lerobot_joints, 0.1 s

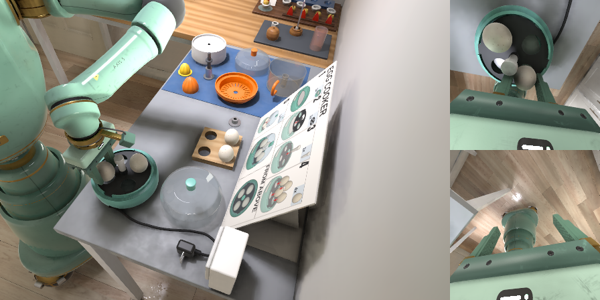R joints 106 38 -111 123 -118 88 -122, 385 -144 956, 0 0 -100, 0 -100 0, 110. L joints 100 43 -106 119 112 -92 133, 404 170 944, 0 1 -100, 48 -88 -1, 42. Torso joints 337. Base. Camera 850 106 1517, -43 45 -78, 66 74 7
{"right_j1.pos": 105.9, "right_j2.pos": 38.4, "right_j3.pos": -110.6, "right_j4.pos": 122.5, "right_j5.pos": -117.7, "right_j6.pos": 87.5, "right_j7.pos": -122.4, "right_grip.pos": 100, "left_j1.pos": 99.7, "left_j2.pos": 43.0, "left_j3.pos": -105.8, "left_j4.pos": 119.3, "left_j5.pos": 112.3, "left_j6.pos": -92.2, "left_j7.pos": 132.8, "left_grip.pos": 38, "t1.pos": 336.6, "forward.pos": 0.0, "left.pos": 0.0, "turn_left.pos": 0.0}

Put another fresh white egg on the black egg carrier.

{"right_j1.pos": 105.9, "right_j2.pos": 38.4, "right_j3.pos": -110.6, "right_j4.pos": 122.6, "right_j5.pos": -117.7, "right_j6.pos": 87.5, "right_j7.pos": -122.4, "right_grip.pos": 100, "left_j1.pos": 98.2, "left_j2.pos": 42.8, "left_j3.pos": -106.1, "left_j4.pos": 118.7, "left_j5.pos": 110.5, "left_j6.pos": -91.4, "left_j7.pos": 132.4, "left_grip.pos": 49, "t1.pos": 336.7, "forward.pos": 0.2, "left.pos": 0.0, "turn_left.pos": 0.0}
